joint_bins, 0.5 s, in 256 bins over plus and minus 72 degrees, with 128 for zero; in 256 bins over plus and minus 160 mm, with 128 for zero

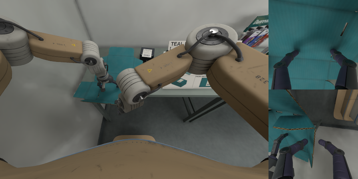R joints 96 -16 -106 103 -65 -26 29, 311 83 53, 34 30 -89, -94 9 -33, 29, tips 0 -23 146, 0 23 147. L joints 100 13 -123 88 -56 -2 78, 467 171 19, 22 0 -98, -6 100 -1, 92, tips 0 58 147, 0 -51 147. Torso joints 517. Base. Head 0 55. Camera 90 0 525, 57 0 -82, 0 -100 0

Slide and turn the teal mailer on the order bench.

128 128 128 128 128 128 128 31 128 134 128 128 120 128 128 128 128 128 128 128 128 210 128 128 128 128 128 128 128 128 128 128 128 128
